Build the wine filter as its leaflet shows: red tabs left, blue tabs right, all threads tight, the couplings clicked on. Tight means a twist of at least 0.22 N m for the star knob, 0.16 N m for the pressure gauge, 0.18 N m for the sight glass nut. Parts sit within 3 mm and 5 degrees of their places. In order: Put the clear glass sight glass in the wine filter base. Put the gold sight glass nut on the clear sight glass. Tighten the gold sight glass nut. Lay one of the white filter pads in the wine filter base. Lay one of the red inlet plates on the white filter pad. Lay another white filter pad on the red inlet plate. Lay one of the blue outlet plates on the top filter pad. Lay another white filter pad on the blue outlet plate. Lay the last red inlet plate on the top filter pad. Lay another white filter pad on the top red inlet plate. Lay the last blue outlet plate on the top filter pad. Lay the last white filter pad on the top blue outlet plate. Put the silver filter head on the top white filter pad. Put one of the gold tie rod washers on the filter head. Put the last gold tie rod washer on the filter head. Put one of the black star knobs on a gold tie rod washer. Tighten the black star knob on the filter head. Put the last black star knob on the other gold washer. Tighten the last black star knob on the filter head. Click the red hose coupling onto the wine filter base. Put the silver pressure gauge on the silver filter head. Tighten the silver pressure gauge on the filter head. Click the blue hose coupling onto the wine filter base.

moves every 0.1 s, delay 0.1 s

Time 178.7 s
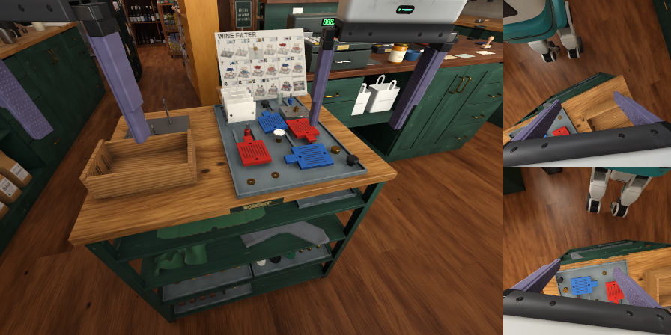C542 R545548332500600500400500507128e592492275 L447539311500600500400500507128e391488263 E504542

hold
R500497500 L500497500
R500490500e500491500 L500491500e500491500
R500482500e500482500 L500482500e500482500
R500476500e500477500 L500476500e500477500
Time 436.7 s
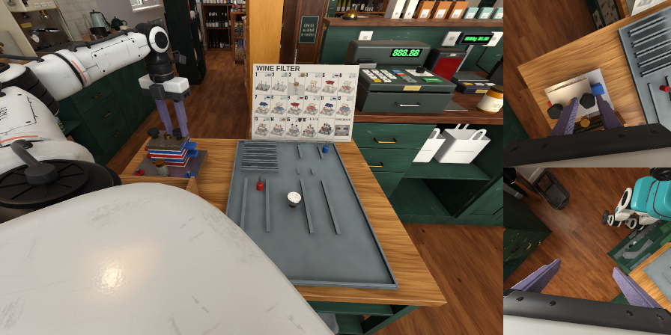C541 R621525188500600500442500581128e577492137 L440593399500600500596500471045e407534332 E554541

hold
hold
hold
L500500500500477500500
L500500500500454500500
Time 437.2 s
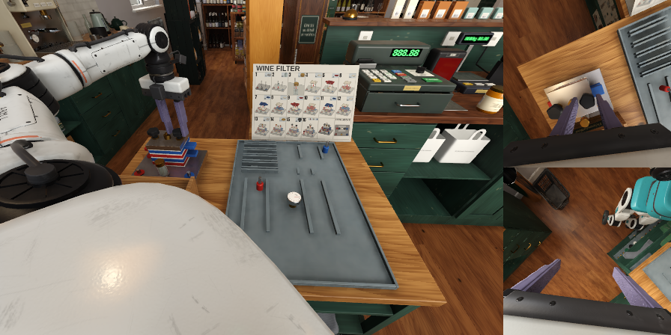C541 R621525188500600500442500581128e577492137 L440593399500600500596500471045e407534332 E554541

L500500500500445500500e500504501
L500500500500445500500
L500500500500445500500
L500500500500445500500
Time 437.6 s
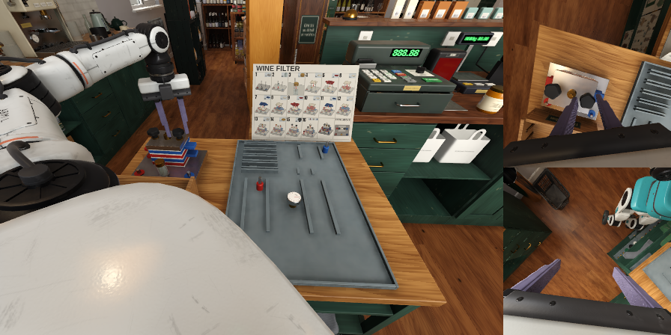C542 R621525188500600500442500581128e577492137 L441593399500600500590500544045e407535332 E554541

L500500500500445500500
L500500500500445500500
L500500500500445500500
L500500500500445500500
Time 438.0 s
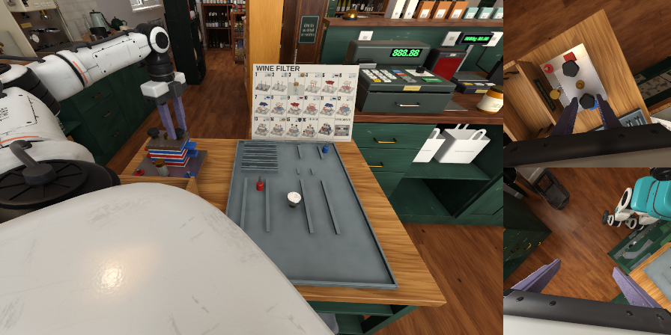C541 R621525188500600500442500581128e577492137 L441593399500600500528500596045e407534332 E554541

L500500500500445500500
L500500500500445500500e499503499
L500500500500445500500
L500500500500445500500
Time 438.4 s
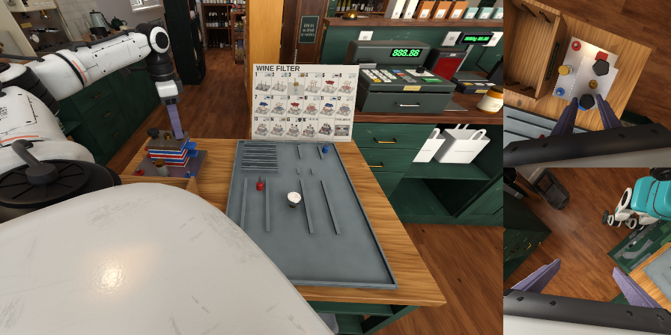C541 R621525188500600500442500581128e577492137 L440593399500600500448500586045e407534332 E554541

L500500500500445500500
L500500500500445499500
L500500500500445499500
L500500500500445500500
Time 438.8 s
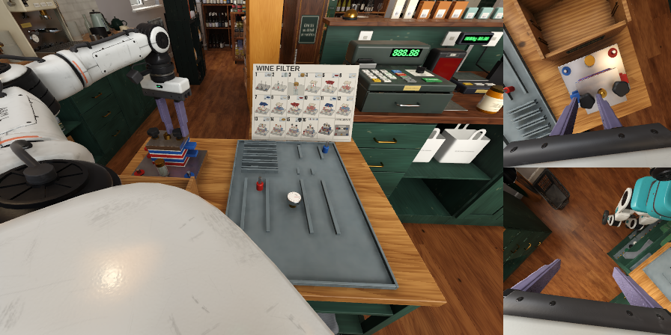C541 R621525188500600500442500581128e577492137 L441593399500600500402500520045e407534332 E554541

L500500500500445500500
L500500499500445500500e500503501
L500500500500445499500
L501500500500445499500
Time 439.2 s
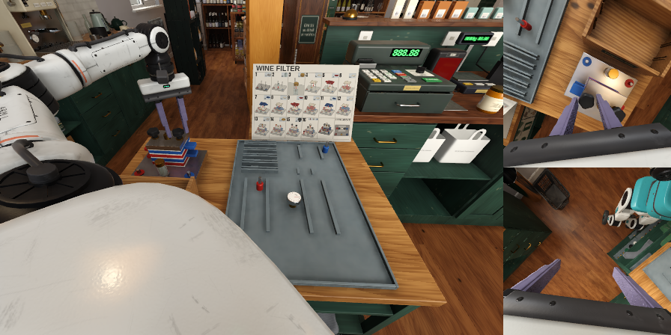C541 R621525188500600500442500581128e577492137 L440593399500600500419500441045e407534332 E554541

L500500500500445500500
L500500500500445500500
L500500500500445500500
L500500500500445500500
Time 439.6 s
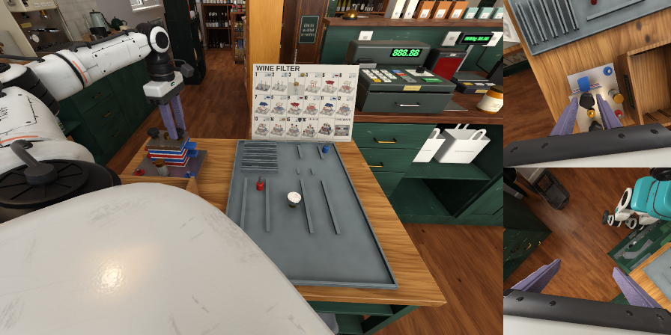C541 R621525188500600500442500581128e577492137 L441593399500600500489500401045e407534332 E554541

L500500500500445500500
L500500500500448499460e499504500
L500500500500468499460
L500500500500489500460
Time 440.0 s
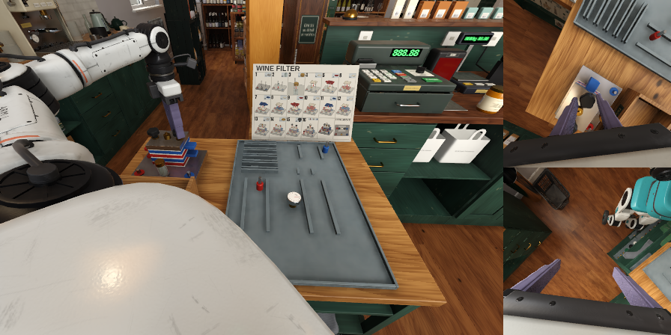C541 R621525188500600500442500581128e577492137 L440593399500600500564500424045e407534332 E554541

hold
L500500500500500500461
hold
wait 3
L500500500500523500500
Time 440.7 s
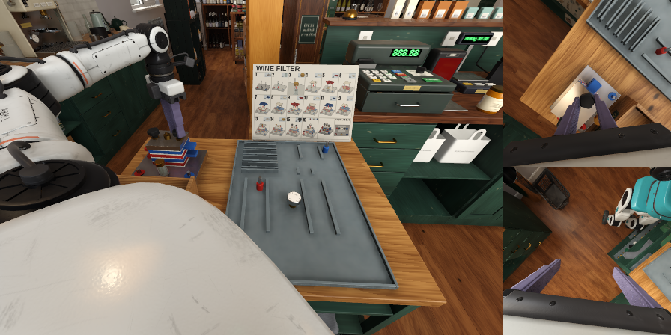C541 R621525188500600500442500581128e577492137 L440593399500600500572500430034e407535332 E554541

L500500500501546500500
L500500500501555500500
L500500500500555500500
L500500500500555500500
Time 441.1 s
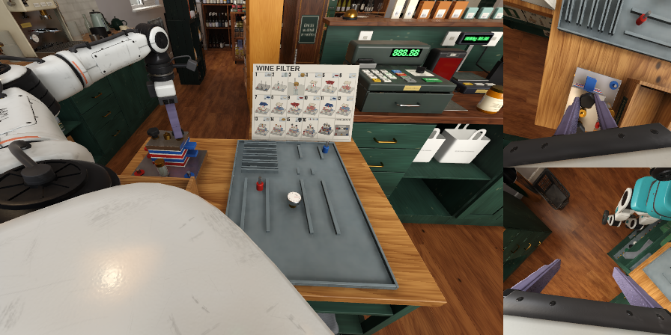C542 R621525188500600500442500581128e577492137 L440593399500600500525500403034e407534332 E554541

L500500500500555500500
L500500500500555500500
L500500499500555500500
L500500499500555500500
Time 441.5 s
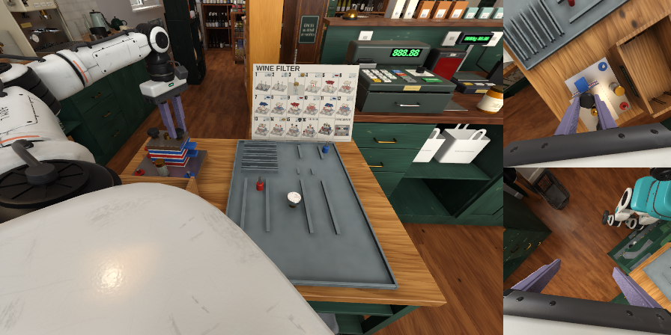C542 R621525188500600500442500581128e577492137 L440593399500600500446500416034e407534332 E554541

L500500499500555500500e499502499
L500500499500555500500
L500500499500555500500
L500500499500556500500
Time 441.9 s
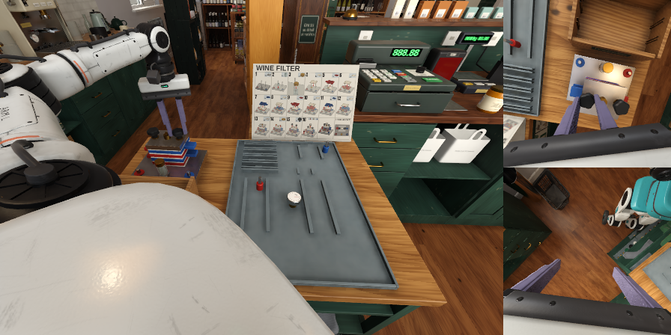C542 R621524188500600500442500581128e577492137 L441593399500600500402500483034e407534332 E554541

L499500499500556500500
L499500499500555500500
L499500499500555500500e499503500
L499500499500555500500
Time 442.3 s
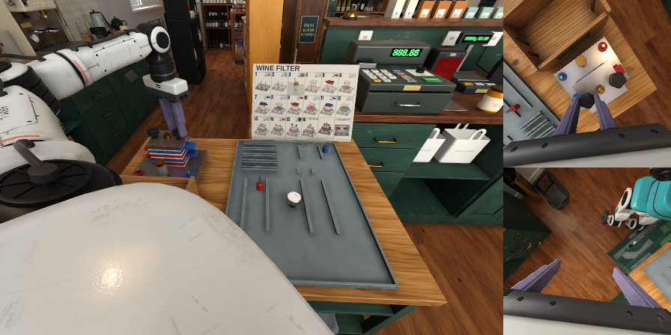C542 R621524188500600500442500581128e577492137 L441593399500600500421500561034e407534332 E554541

L499500499500555500500
L499500499500555500500
L499500499500555500500
L499500500500555500500
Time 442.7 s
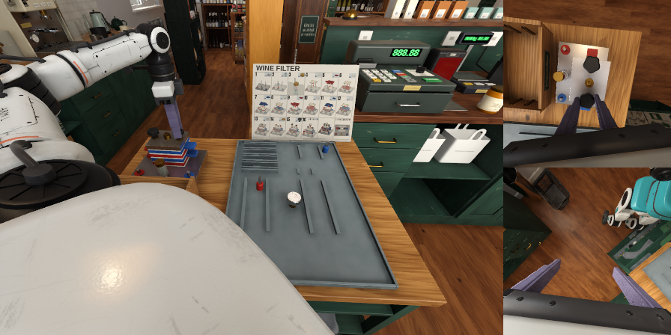C542 R621525188500600500442500581128e577492137 L441593399500600500492500600034e407534332 E554541

L499500500500555500500
L499500500500555500500
L499500500500555500500
L499500500500555500500e500503501
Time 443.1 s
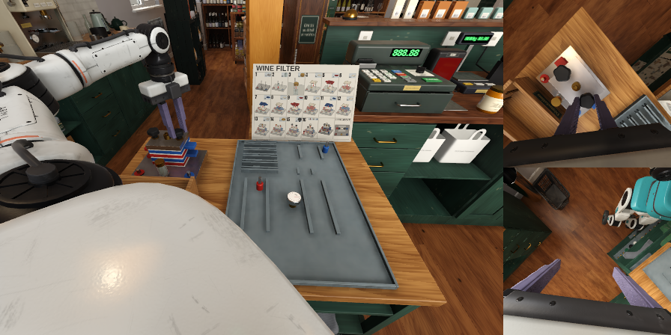C541 R621525188500600500442500581128e577492137 L441593399500600500568500573034e407534332 E554541

L499500500500555500500
L499500501500555500500
L499500501500551500510
L499500501500532500500
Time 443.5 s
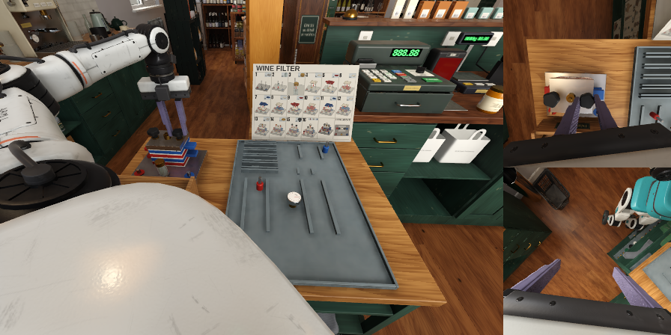C541 R621525188500600500442500581128e577492137 L441593399500600500600500500034e407534332 E554541

L500500501500512500500
hold
hold
hold
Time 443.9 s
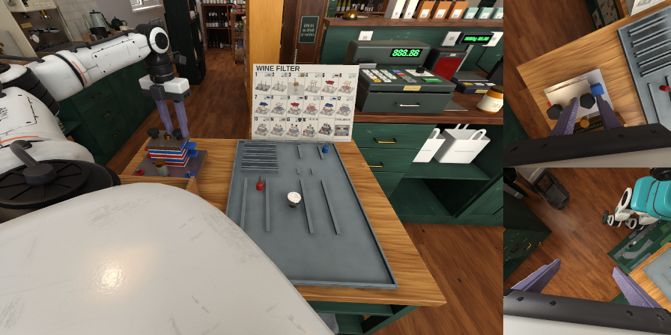C541 R621525188500600500442500581128e577492137 L440593399500600500596500471044e407534332 E554541

hold
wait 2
L500500500500478500500
L500500499500455500500
L500500499500447500500
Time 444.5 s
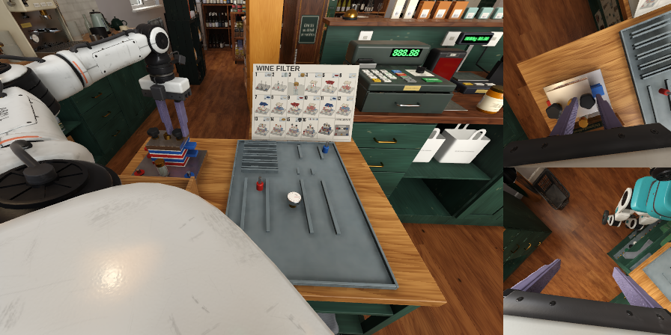C542 R621525188500600500442500581128e577492137 L441593399500600500599500484044e407534332 E554541

L500500500500447500500
L500500501500447500500e501503502
L500500500500447500500
L500500500500447500500
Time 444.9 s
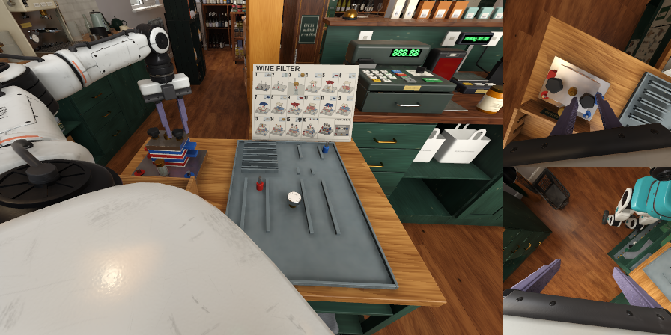C541 R621525188500600500442500581128e577492137 L441593399500600500581500559044e407534332 E554541

L499500500500446500500
L500500500500446500500
L500500500500447500500
L500500500500447500500
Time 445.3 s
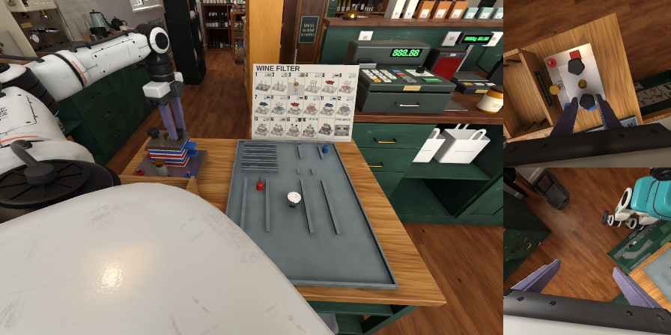C541 R621525188500600500442500581128e577492137 L441593399500600500513500599044e407534332 E554541

L500500500500447500500e501503502
L500500500500447500500
L500500500500447500500
L500500500500447499500
